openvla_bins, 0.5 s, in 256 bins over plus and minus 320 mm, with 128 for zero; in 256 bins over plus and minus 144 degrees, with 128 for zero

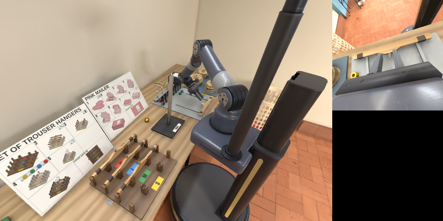R 278 -99 1309, 64 76 11, -49 51 -70, 31. Base. Camera 776, 4 -80 -60

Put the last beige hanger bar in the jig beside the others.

128 129 128 128 128 128 71 128 128 128
